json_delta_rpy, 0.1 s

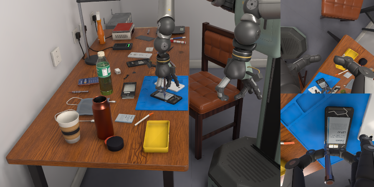R 514 -137 61, -1 1 -100, -85 -52 0, 5, tips 0 -13 129, 23 81 144, 0 10 131, -23 81 144. L 473 287 217, 18 1 -98, 98 -2 18, 26, tips 0 23 129, 23 -102 129, 0 -21 131, -23 -102 129. Base. Camera 1066 996 770, -30 -81 -49, -92 39 -8

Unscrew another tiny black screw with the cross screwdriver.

{"right": {"position": {"x": 0.6, "y": -0.3, "z": 0.1}, "rotation": {"roll": 0.0, "pitch": 0.0, "yaw": 12.2}, "grip": 0.00}}
